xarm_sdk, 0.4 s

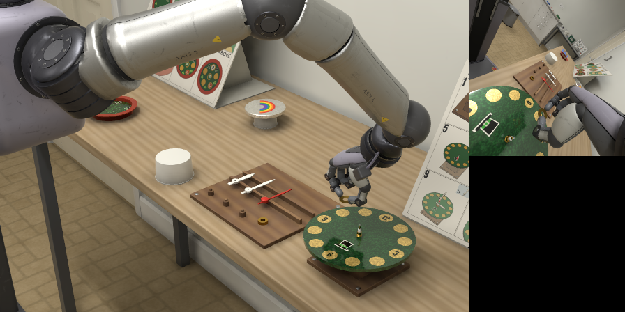R 439 -313 101, 0 4 -100, 0 100 4, 8, tips 15 24 90, 15 52 92, 5 37 58, -8 35 51. Base. Camera -325 -1058 747, 52 72 -47, 80 -60 -4
arm.set_servo_cartesian([439.3, -313.4, 100.5, 177.9, 0.2, 179.7])
arm.set_gripper_position(81)
arm.move_thumb(14.8, 24.2, 90.5)
arm.move_index(14.7, 52.3, 92.1)
arm.move_middle(5.3, 36.6, 57.6)
arm.move_ring(-8.3, 34.8, 50.9)
base.move(0.0, 0.0, 0.0)

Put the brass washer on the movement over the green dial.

arm.set_servo_cartesian([429.1, -356.8, 79.8, 178.3, -0.1, 179.8])
arm.set_gripper_position(47)
arm.move_thumb(14.7, 26.0, 89.6)
arm.move_index(15.0, 49.4, 90.9)
arm.move_middle(5.3, 36.6, 57.5)
base.move(0.0, 0.1, 0.0)
